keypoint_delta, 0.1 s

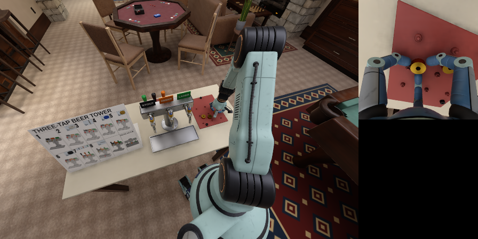R 271 732 511, 1 100 0, -99 1 -11, 36, tips 0 -25 133, 23 13 133, -23 13 132. Base. Camera 741, 0 85 53, 100 0 0

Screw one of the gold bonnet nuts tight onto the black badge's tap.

R500500500491500499509500501t500505500i495498500m505497500
